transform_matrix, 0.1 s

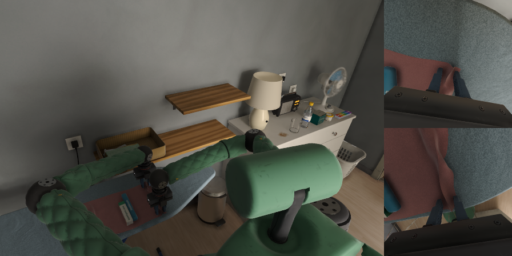R 633 37 -7, 0 0 -100, 1 -100 0, 27. L 831 34 -7, 0 0 -100, 0 -100 0, 27. Base. Camera -119 344 975, 72 -45 -53, -50 -86 4
right matrix: 1.000 0.007 -0.001 0.633 0.007 -1.000 0.000 0.037 -0.001 0.000 -1.000 -0.007; gripper: 0.027
left matrix: 1.000 0.004 0.003 0.831 0.004 -1.000 0.003 0.034 0.003 -0.003 -1.000 -0.007; gripper: 0.027
base: 0.000 0.000 0.000

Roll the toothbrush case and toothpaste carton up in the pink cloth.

right matrix: 1.000 0.006 -0.003 0.633 0.006 -1.000 0.008 0.039 -0.003 -0.008 -1.000 -0.010; gripper: 0.023
left matrix: 1.000 0.004 0.002 0.831 0.004 -1.000 0.002 0.037 0.002 -0.002 -1.000 -0.011; gripper: 0.023
